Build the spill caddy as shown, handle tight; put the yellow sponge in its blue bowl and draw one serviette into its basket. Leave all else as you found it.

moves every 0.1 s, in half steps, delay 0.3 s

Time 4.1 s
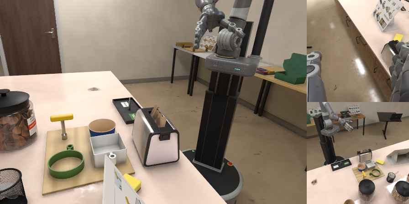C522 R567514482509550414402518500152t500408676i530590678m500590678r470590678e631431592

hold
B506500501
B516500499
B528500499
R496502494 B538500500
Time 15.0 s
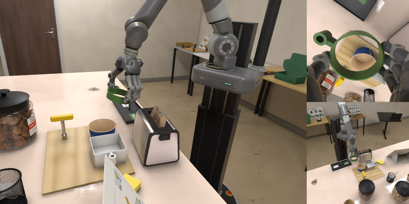C522 R466580477480598494578512439109t500432676i530556678m500564677r470557678e538438506

R531536573504498480500
R518544544502500488500
R509542518
R504532503
R500518500
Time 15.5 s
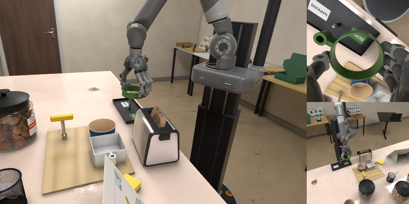C522 R478586502499600499582500442109t500432676i530556678m500564677r470557678e538438516

hold
hold
hold
R500512498
R502526500
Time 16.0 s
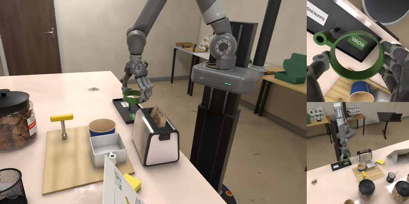C522 R478592503500600500582500442109t500432676i530556678m500564677r470557678e532442517

R502530500
R500530500
R500530500
R500530500
R500530500
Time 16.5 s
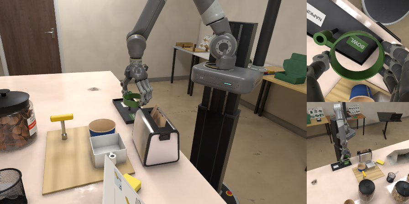C522 R478597503500600500582500442109t500432676i530556678m500564677r470557678e529444517

R500532500
R500540500
R500544500
R500540500
R502532500
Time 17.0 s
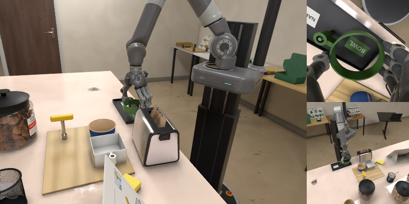C522 R478606503500600500582500442109t500432676i530556678m500564677r470557678e522448516

R502518500
hold
hold
Rt500518501i500491500m500486501r500491500
R500500500t500506500i500497500m500495500r500497500
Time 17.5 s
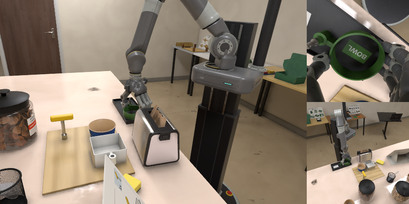C522 R478614503501600500582499442109t500432676i530556678m500564677r470557678e514454515

Rt500499500i500501500m500501500r500501500
Rt500498500i500502500m500502500r500502500
Rt500498500i500504500m500503500r500503500
Rt500497500i500505500m500504500r500504500
R500500500500500500500t500493500i500514500m500508500r500512500
Rt500496500i500515499m500505500
Rt500499500i500510500m500502501
Rt500502500i500502500
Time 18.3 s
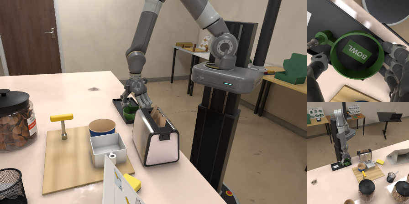C522 R478614504501600500582500442116t500428676i530559678m500567677r470560678e515454515

R500496498t500502500m500499500
R500484500m500499500
R500466498t500496500i500503500m500503500r500504500
R496440489500504502500m500504500r500505500
R488422475499514506500i500503500
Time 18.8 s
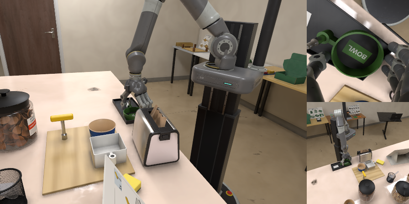C522 R478614503501600500582499442122t500426676i530572678m500572678r470571678e515454515

R474426454498530512500
R463440436495546515500
R459452425491554517500
R460460423489554514500
R459464425488554510500
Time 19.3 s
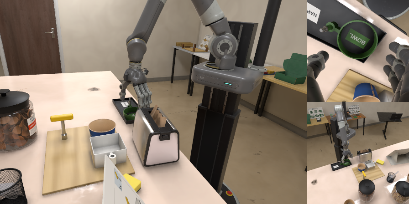C522 R474597496494600499571504429129t500422676i530575678m500575678r470575678e529443510

R458468423484554507500
R458470419485554505500
R459472417485554503500
R463474414484554499500
R466480410482556497500
